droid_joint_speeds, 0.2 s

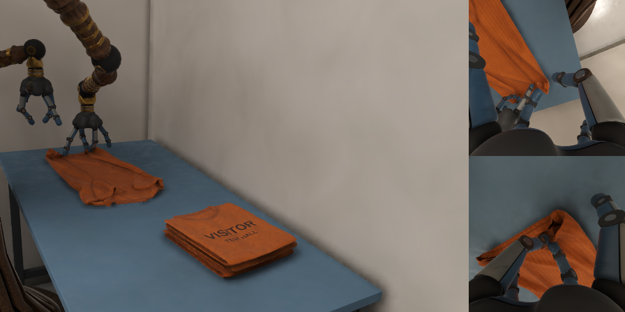R joints -3 49 -89 54 54 -68 163, 608 145 837, 0 0 -100, -15 -99 0, 0, tips 0 -7 179, 115 0 177, 4 11 177, -116 0 177. L joints -86 -32 45 135 23 -110 49, 347 139 1017, 0 0 -100, -100 10 0, 35, tips 0 27 179, 146 0 158, 0 -28 179, -146 0 157. Torso joints 613. Base. Camera -819 -1477 1489, 83 48 -30, 52 -85 7

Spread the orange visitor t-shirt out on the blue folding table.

[0.00, 0.00, 0.00, 0.00, 0.00, 0.00, 0.00, 1.00, 0.000, -0.064, 0.044, 0.040, 0.000, -0.017, 0.001, 0.067, 0.054, -0.043, 0.000, -0.023, 0.00, 0.00, 0.00, 0.00, 0.00, 0.00, 0.00, 0.82, 0.000, 0.000, 0.000, 0.000, 0.000, 0.000, 0.000, 0.000, 0.000, 0.000, 0.000, 0.000, 0.000, 0.000, 0.000, 0.00]
